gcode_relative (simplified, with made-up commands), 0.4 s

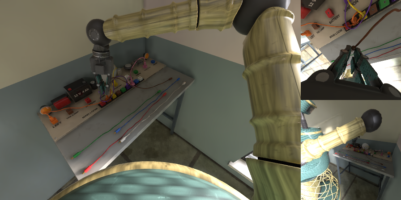R 550 227 173, -21 13 -97, 7 -99 -14, 11. Base. Camera 130 2 561, 68 2 -74, 3 -100 0

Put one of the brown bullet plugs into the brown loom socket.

G91 G1 X36.7 Y-10.1 Z0.6 A0.8 B-12.9 C11.1 S0.0
